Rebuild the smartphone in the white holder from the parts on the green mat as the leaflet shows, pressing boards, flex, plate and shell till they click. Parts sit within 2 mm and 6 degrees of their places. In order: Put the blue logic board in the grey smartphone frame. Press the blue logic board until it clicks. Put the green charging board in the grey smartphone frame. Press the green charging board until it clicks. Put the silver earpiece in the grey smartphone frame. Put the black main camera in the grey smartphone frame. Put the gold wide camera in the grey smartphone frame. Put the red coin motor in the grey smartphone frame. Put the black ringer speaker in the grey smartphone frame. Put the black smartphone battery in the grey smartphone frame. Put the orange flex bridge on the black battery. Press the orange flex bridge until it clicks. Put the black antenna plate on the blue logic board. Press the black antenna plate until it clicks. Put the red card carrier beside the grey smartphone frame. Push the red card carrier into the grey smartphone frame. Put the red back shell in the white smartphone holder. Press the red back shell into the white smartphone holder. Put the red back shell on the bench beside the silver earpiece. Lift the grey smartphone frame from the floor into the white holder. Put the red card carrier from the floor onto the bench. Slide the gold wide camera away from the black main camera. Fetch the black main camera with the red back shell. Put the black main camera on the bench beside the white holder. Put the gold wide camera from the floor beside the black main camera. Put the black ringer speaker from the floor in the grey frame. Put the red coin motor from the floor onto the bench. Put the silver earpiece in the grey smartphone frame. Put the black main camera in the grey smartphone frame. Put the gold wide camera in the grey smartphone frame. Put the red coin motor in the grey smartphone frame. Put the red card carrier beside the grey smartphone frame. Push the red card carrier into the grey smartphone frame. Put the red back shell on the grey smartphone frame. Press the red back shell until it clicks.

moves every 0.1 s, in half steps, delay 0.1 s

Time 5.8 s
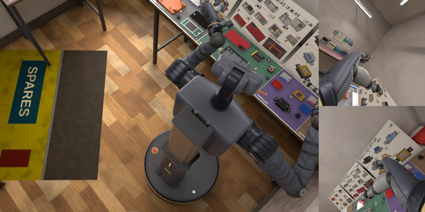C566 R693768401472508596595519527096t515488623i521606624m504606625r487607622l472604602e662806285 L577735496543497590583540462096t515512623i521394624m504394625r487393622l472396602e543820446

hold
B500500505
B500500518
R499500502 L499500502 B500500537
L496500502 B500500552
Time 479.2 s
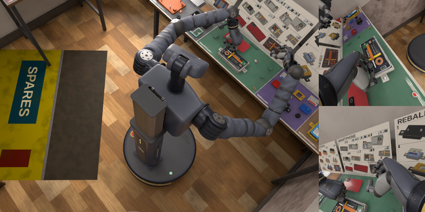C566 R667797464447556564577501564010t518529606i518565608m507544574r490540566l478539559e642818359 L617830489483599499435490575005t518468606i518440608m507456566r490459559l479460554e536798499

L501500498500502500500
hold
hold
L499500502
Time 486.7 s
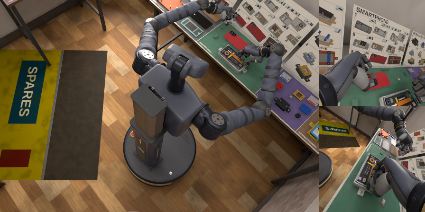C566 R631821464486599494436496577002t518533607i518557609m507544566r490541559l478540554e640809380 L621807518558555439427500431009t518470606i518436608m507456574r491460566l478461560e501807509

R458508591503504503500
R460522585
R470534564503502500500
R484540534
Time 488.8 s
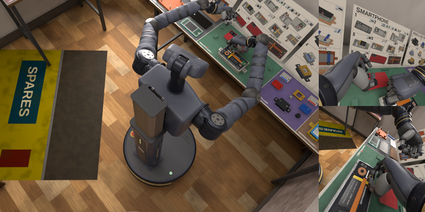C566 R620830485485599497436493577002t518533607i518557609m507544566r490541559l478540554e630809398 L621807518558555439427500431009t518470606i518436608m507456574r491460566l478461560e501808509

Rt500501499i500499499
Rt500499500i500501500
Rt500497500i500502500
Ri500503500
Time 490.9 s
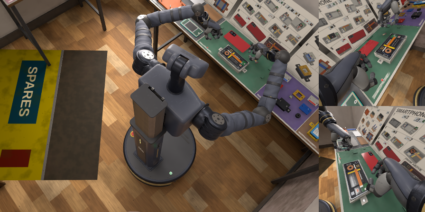C566 R641816467449585510513496599006t518532607i518562608m506544574r490540566l479539559e641813374 L591826499504596471401500488007t518469606i518437607m507456574r490460566l479461560e490803511

R555482450506552527500 L482546484526524501500e486502498
R553482448509552526500t500501500 L494528492513514501500
R551480449512552526500
R549480450513552525500
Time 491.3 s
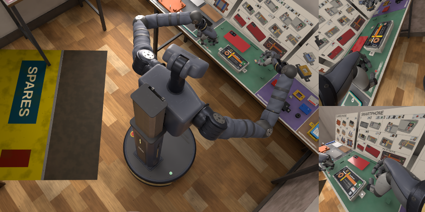C566 R653812457442573536551498586004t517533607i518561608m506544574r490540566l479539559e642819358 L587834497499599487400500503007t518469606i518437607m507456574r490460566l479461560e486804511

R548482452516552522500
R539484459514544518500
R528488468512532513500
R516494482508518507500
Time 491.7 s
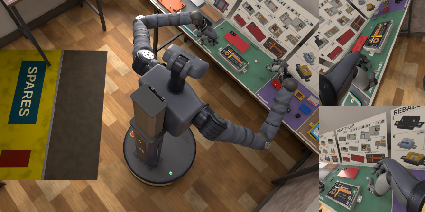C566 R662808449449559562577500563004t518533607i518561608m506544574r490540566l479539559e640823343 L587834497499599486400500503007t518469606i518437607m507456574r490460566l479461560e486804511

hold
hold
hold
hold
L500508494
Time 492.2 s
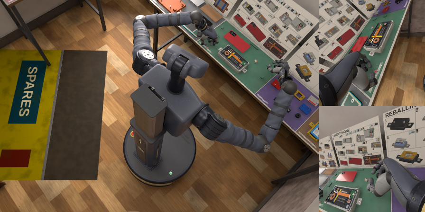C566 R664807448452557566581500559004t518533607i518561608m506544574r490540566l479539559e639824339 L587834497499599486400500503007t518469606i518437607m507456574r490460566l479461560e486804511

L498518490
L499520492
L500518497
hold
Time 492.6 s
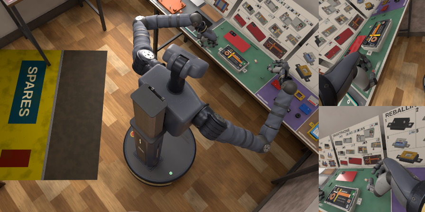C566 R664807448451557566580500559004t518533607i518561608m506544574r490540566l479539559e639824339 L587837495499599486400500503007t518469606i518437607m507456574r490460566l479461560e486805510

hold
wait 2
Lt500496500i500504500
Lt500495500
Li501505500
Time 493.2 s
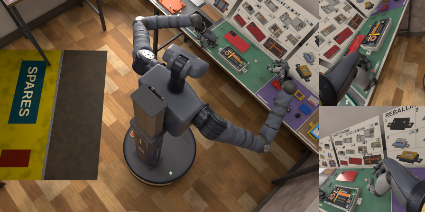C566 R664807448451557566580500559004t518533607i518561608m506544574r490540566l479539559e639824339 L587838495499599486400500503006t518468606i518438607m507456574r490460566l479461560e486806510

Li501505500
hold
Lt500499500i500505500
Lt500502499i500501499
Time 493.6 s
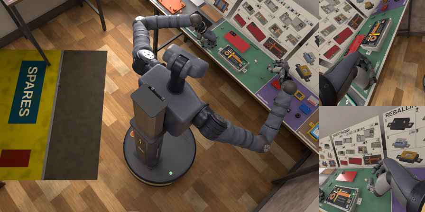C566 R664807448451557566580500559004t518533607i518561608m506544574r490540566l479539559e639824339 L587838495499599486400500503000t518464606i519443608m507456574r490460566l479461560e486806510

Lt500499498i500502498m500500497r500499498l500500498
Lr500500497
Lt500497499i500502500m500500497l501500497
Lm500500497r500500497
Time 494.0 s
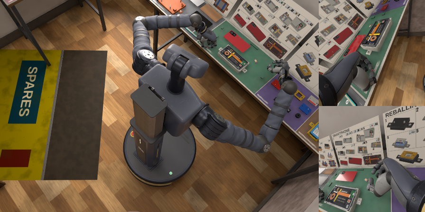C566 R664807448451557566580500559004t518533607i518561608m506544574r490540566l479539559e639824339 L587838495499599486400500503000t517465606i519445607m507456572r490460564l479461558e486806510

Lm500500497r500500497l501500497
Lt501497499i501503499m500500497
Lm500500497r500499498l500499498
L500490500
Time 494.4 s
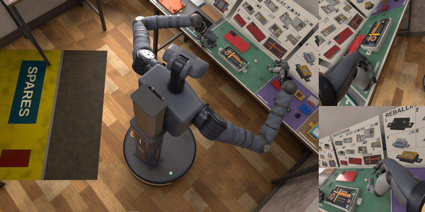C566 R664807448451557566580500559004t518533607i518561608m506544574r490540566l479539559e639824339 L587838495499599486400500503000t517465606i519445608m507456569r491460561l479461555e486806510

L500476500
L503456497500498500500r499499499l500499499
L508442491500494500500
L528444471500488500500
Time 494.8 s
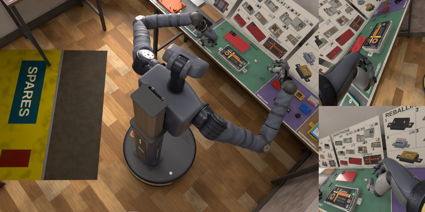C566 R664807448451557566580500559004t518533607i518561608m506544574r490540566l479539559e639824339 L588833495499599486400500502000t518465606i519445608m507456567r490459560l479460554e486804511

L552456450500482503500
L567474436500478503500
L572488433502478501500
L572496430500478500500
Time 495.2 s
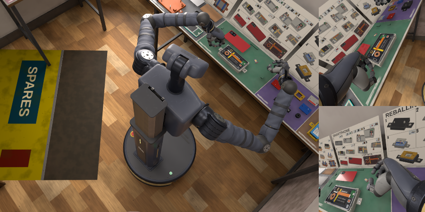C566 R664807448451557566580500559004t518533607i518561608m506544574r490540566l479539559e639824339 L597824486500599486401499490000t518465606i519445608m507456567r490459559l479459553e500801511

R499498502 L571498432499476502500e595494480
L571502432499476502500e596492473
L572502430502478501500e594496466
L571506429500480500500e594496457
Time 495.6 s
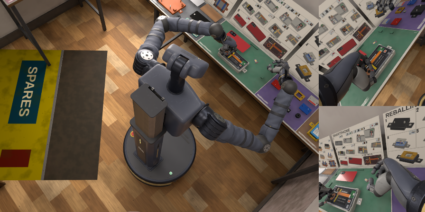C566 R664807448451557566580500559004t518533607i518561608m506544574r490540566l479539559e639824340 L613823471501599486404497473000t518465606i519445608m507456567r490459559l479459553e520801507

L565512435500480500500
L547524453500484500500
L528530474500488500500
L511522491
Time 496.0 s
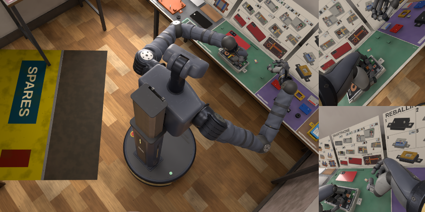C566 R664807448451557566580500559004t518533607i518561608m506544574r490540566l479539559e639824340 L626826458502599486408496460000t518465606i519445608m507456567r490459559l479459553e537801498

hold
L498502499
hold
L500500500
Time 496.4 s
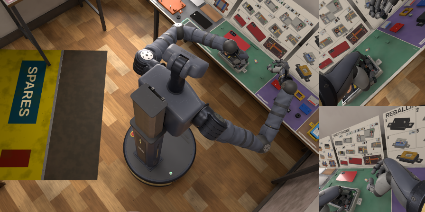C566 R664807448451557566580500559004t518533607i518561608m506544574r490540566l479539559e639824340 L628829457503599486410496457000t518465606i519445608m507456567r490459559l479459553e539802496

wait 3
L500498503
hold
L500500500
hold
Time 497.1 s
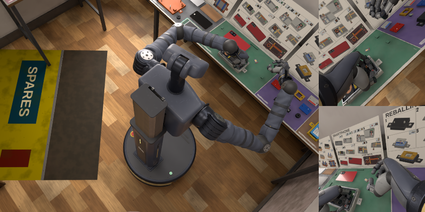C566 R664807448451557566580500559004t518533607i518561608m506544574r490540566l479539559e639824340 L628829457503599486410496457000t518465606i519445608m507456567r490459559l479459553e538802497

L498504499t500497499i500504498
L498508499
L499508502
Lt500498499i501502498
Lm500500501r500500501l500501501
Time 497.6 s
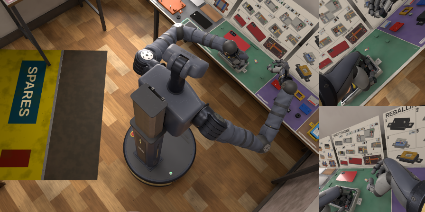C566 R664807448451557566580500559004t518533607i518561608m506544574r490540566l479539559e639824340 L628830457503599486410496457000t518465607i519445608m507456567r490459559l479459553e538803496

hold
hold
L500500500
L500498500
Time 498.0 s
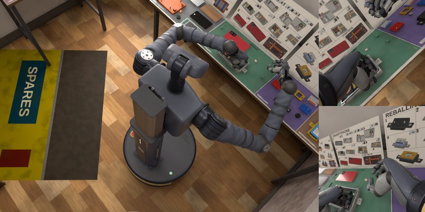C566 R664807448451557566580500559004t518533607i518561608m506544574r490540566l479539559e639824340 L628830457503599486410496457000t518465606i519445607m507456567r490459560l478460554e538803496

hold
hold
hold
L501498498
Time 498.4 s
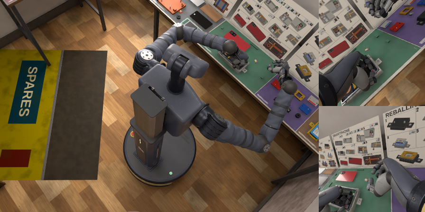C566 R664807448451557566580500559004t518533607i518561608m506544574r490540566l479539559e639824340 L628830457503599486410496457000t518465607i519445607m507456567r490459560l478460554e538803496

hold
hold
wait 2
L500500500501498498500
hold
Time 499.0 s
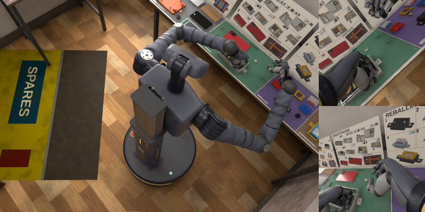C566 R664807448451557566580500559004t518533607i518561608m506544574r490540566l479539559e639824340 L628830457503599486410497457000t518465607i519445607m507456567r490459560l478460554e538803496

hold
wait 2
Lt500499500i500501500
Lt501500500i500501500
Lt500502500i500498500
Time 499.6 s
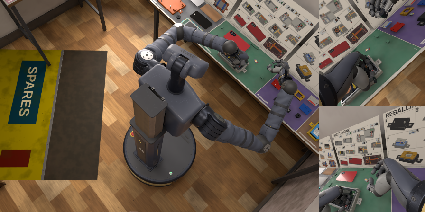C566 R664807448451557566580500559004t518533607i518561608m506544574r490540566l479539559e639824340 L628830457503599487410497457000t518465607i519445607m507456567r490459560l478460554e538803496

Lt500503500i500497500
Li500495500m500500501r500500501
Lt499500500i499496500m500500503r500500502l500500502
Lm500500505r500500503l500500503
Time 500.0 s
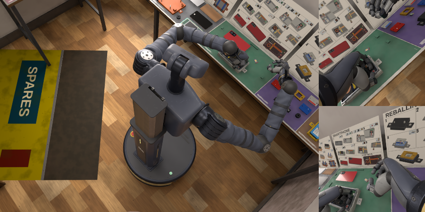C566 R664807448451557566580500559004t518533607i518561608m506544574r490540566l479539559e639824340 L628830457503599487410497457004t518468607i519441607m507456568r490459561l478460554e538803496

Lt500499500m499500505
Lr500500502
Lr500500502l501500502
Lm500500501
R490504494500498500500 L498488499t500505500i499495500
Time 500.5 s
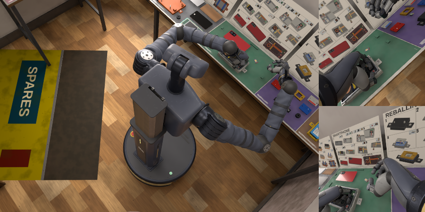C566 R664807448451557566580500559004t518533607i518561608m506544574r490540566l479539559e639824340 L628830457503599487410497457004t518467607i518440607m506456573r490459564l478460558e538803496

R471510485498496499500 L498466499r500501501l500501501
R449514476497494497500 L512450505500502500500
R431516469497492497500 L535446515503504500500r500501501
R424520465497492497500 L558458527504508501500
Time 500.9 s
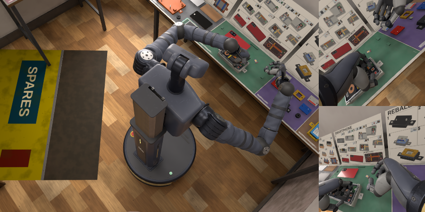C566 R658809445450558564579500561004t518533607i518561608m506544574r490540566l479539560e637826335 L629824457503599486410497457011t518471607i518435608m506456574r490459566l478461559e540800496

R423522464497490497500 L577478533506510500500
R423522464497490497500 L586500539506510500500
R421522465496490499500 L589514541507510498500e544482462
R430520468497490500500 L577534536507510498500e537490464
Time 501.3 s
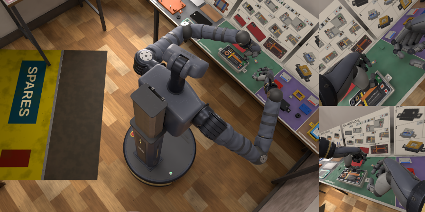C566 R641814437448561560575499566004t518533607i518561608m506544574r490540566l479539560e633828324 L644819464502599490407498463011t518472607i518435608m506456574r490460566l478461560e549794490

R446514474498492499500 L558558527507510498500
R464508484 L536572516507508498500
R484504494 L515566508
L502544501
